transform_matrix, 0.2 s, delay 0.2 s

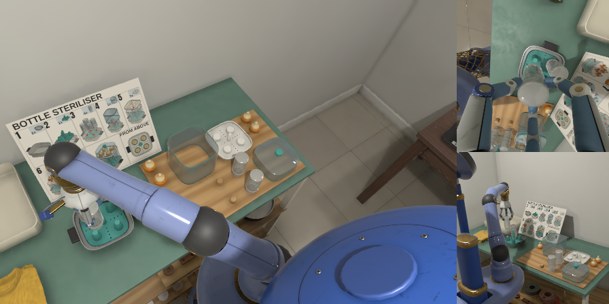R 451 339 236, -1 0 -100, 97 -25 -1, 42, tips 0 -28 146, 26 15 146, -25 15 146. Base. Camera 4 348 1111, 38 -42 -82, -57 -81 14
matrix: 0.251 0.968 -0.006 0.451 0.968 -0.251 -0.001 0.339 -0.003 -0.006 -1.000 0.236; gripper: 0.042; thumb: 0.000 -0.028 0.146; index: 0.026 0.015 0.146; middle: -0.025 0.015 0.146
base: 0.000 0.000 0.000

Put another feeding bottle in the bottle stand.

matrix: 0.260 0.966 0.002 0.455 0.966 -0.260 0.007 0.353 0.007 0.000 -1.000 0.196; gripper: 0.027; thumb: 0.000 -0.010 0.139; index: 0.004 0.001 0.135; middle: -0.003 0.002 0.135
